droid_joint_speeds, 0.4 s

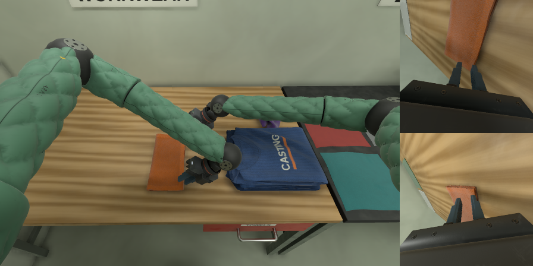R joints 71 35 -96 100 95 -37 -127, 730 59 849, 0 70 -72, 0 -72 -70, 22. L joints 87 13 -123 118 84 -103 109, 491 56 847, 0 69 -72, 0 -72 -69, 22. Torso joints 747. Base. Head 0 48. Camera 145 -2 1503, 66 0 -75, 0 -100 0

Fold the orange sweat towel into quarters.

[0.26, -0.01, -0.15, 0.08, -0.12, -0.27, 0.46, 0.78, 0.09, 0.27, 0.16, 0.22, -0.13, 0.26, -0.27, 0.76, -0.003, 0.000, 0.000, 0.000, 0.00, 0.00]
